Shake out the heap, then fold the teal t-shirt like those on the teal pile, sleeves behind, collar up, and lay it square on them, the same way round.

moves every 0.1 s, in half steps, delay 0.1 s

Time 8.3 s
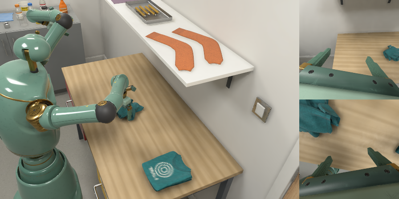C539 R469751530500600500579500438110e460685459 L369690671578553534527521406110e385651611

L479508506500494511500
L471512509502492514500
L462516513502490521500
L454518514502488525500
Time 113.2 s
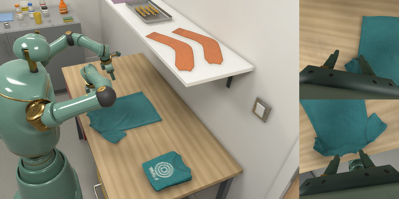C539 R434743549510599512534508406060e458678477 L448745618520596522535514407061e378695648

R493478525495466493503 L526478517493468488503
R494480522497468493500 L525480518494470490500
R493482520498470494500 L522482517494472490500
R493482520496472495500 L521484515494474490500
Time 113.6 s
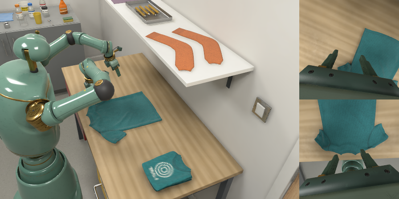C539 R433739555512599512556504417068e456674482 L454741622522595522557506418067e380693646

R494484517496476495500 L518486512496478491500
R497490510498486496500 L511490506498488494500
R498496501500496500503 L503494503499496498503
R499500498
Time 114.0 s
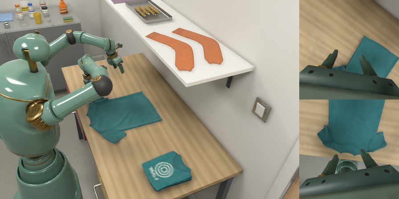C539 R431736558513598512569500428068e454671486 L458739625524594522569500428067e381692646

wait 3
L499500498
hold
hold
R497498499 L499500498
